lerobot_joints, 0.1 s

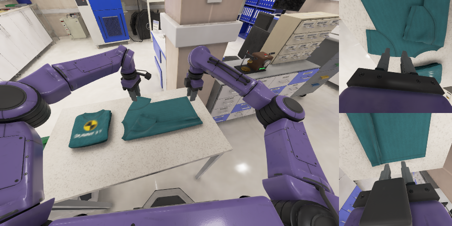R joints 93 32 101 77 -45 -127 -11, 584 -166 122, 1 0 -100, 98 19 1, 32. L joints 116 20 60 65 90 100 -105, 610 135 122, 0 0 -100, -93 37 0, 32. Torso joints 627. Base. Head -5 50. Camera 127 -7 539, 64 -6 -77, -9 -100 0
{"right_j1.pos": 92.7, "right_j2.pos": 32.2, "right_j3.pos": 100.6, "right_j4.pos": 76.8, "right_j5.pos": -45.3, "right_j6.pos": -127.4, "right_j7.pos": -10.9, "right_grip.pos": 34, "left_j1.pos": 116.2, "left_j2.pos": 19.6, "left_j3.pos": 60.5, "left_j4.pos": 65.4, "left_j5.pos": 89.8, "left_j6.pos": 100.3, "left_j7.pos": -104.9, "left_grip.pos": 34, "t1.pos": 627.3, "forward.pos": 0.0, "left.pos": 0.0, "turn_left.pos": 0.0, "pan.pos": -5.0, "tilt.pos": 49.9}

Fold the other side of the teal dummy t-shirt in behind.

{"right_j1.pos": 92.6, "right_j2.pos": 32.0, "right_j3.pos": 100.6, "right_j4.pos": 76.4, "right_j5.pos": -45.4, "right_j6.pos": -127.3, "right_j7.pos": -11.1, "right_grip.pos": 34, "left_j1.pos": 115.9, "left_j2.pos": 19.3, "left_j3.pos": 60.4, "left_j4.pos": 64.8, "left_j5.pos": 89.9, "left_j6.pos": 100.4, "left_j7.pos": -105.2, "left_grip.pos": 34, "t1.pos": 627.3, "forward.pos": 2.1, "left.pos": 0.0, "turn_left.pos": 0.0, "pan.pos": -5.2, "tilt.pos": 50.0}
